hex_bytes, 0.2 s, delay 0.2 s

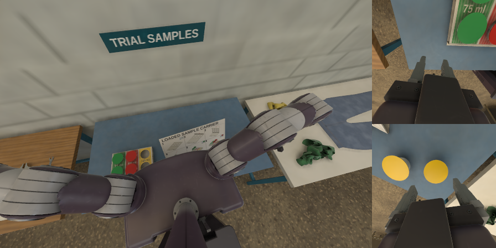R 467 809 269, 0 100 0, 55 0 83, 94. L -538 800 22, 0 100 0, 100 0 4, 42. Base. Camera 926, 0 88 48, 100 0 0

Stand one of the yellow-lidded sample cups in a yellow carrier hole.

85182D91B8008008000148058018008008008008D7800800800
